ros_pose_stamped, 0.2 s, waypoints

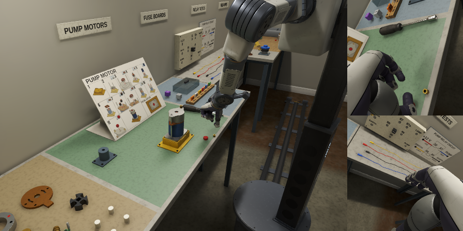R 304 -470 496, 0 0 -100, 100 0 0, 96, tips 15 -12 123, 21 106 124, 4 106 125, -13 107 122, -28 104 102. L 232 381 68, -1 1 -100, -85 53 1, 11, tips 18 -28 107, 17 -66 108, 7 -43 74, -10 -40 66, -22 -39 59. Camera -264 1165 608, 60 -64 -48, -73 -69 0
right_pose: {position: {x: 0.3042, y: -0.4695, z: 0.4964}, orientation: {x: 0.707, y: 0.707, z: 0.000, w: 0.000}}
right_gripper: {position: 0.0960}
right_thumb: {thumb_x: 0.0149, thumb_y: -0.0120, thumb_z: 0.1231}
right_index: {index_x: 0.0211, index_y: 0.1057, index_z: 0.1242}
right_middle: {middle_x: 0.0039, middle_y: 0.1063, middle_z: 0.1253}
right_ring: {ring_x: -0.0126, ring_y: 0.1067, ring_z: 0.1216}
right_little: {little_x: -0.0281, little_y: 0.1044, little_z: 0.1022}
left_pose: {position: {x: 0.2322, y: 0.3808, z: 0.0681}, orientation: {x: 0.485, y: -0.875, z: -0.007, w: 0.001}}
left_gripper: {position: 0.0114}
left_thumb: {thumb_x: 0.0176, thumb_y: -0.0280, thumb_z: 0.1067}
left_index: {index_x: 0.0174, index_y: -0.0657, index_z: 0.1079}
left_middle: {middle_x: 0.0065, middle_y: -0.0431, middle_z: 0.0741}
left_ring: {ring_x: -0.0098, ring_y: -0.0405, ring_z: 0.0659}
left_little: {little_x: -0.0215, little_y: -0.0393, little_z: 0.0593}

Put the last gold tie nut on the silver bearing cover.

right_pose: {position: {x: 0.3056, y: -0.4691, z: 0.4960}, orientation: {x: 0.706, y: 0.708, z: 0.000, w: 0.000}}
left_pose: {position: {x: 0.2299, y: 0.3755, z: 0.0486}, orientation: {x: 0.563, y: -0.826, z: 0.000, w: 0.000}}
left_gripper: {position: 0.0122}
left_thumb: {thumb_x: 0.0177, thumb_y: -0.0277, thumb_z: 0.1066}
left_index: {index_x: 0.0172, index_y: -0.0655, index_z: 0.1079}
left_middle: {middle_x: 0.0065, middle_y: -0.0431, middle_z: 0.0743}
left_ring: {ring_x: -0.0098, ring_y: -0.0405, ring_z: 0.0661}
left_little: {little_x: -0.0209, little_y: -0.0392, little_z: 0.0577}
